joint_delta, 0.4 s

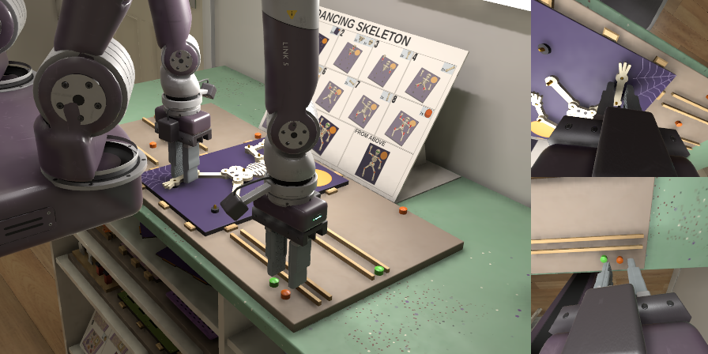R joints 32 17 38 122 4 3 -44, 271 -323 60, 0 0 -100, 14 -99 0, 30. L joints -28 23 40 107 -1 10 -136, 326 49 44, 0 1 -100, -26 97 1, 21. Torso joints 715. Base. Camera -231 -925 610, 54 71 -46, 80 -60 2

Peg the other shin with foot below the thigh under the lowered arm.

L501495496503502507497505 B500500500
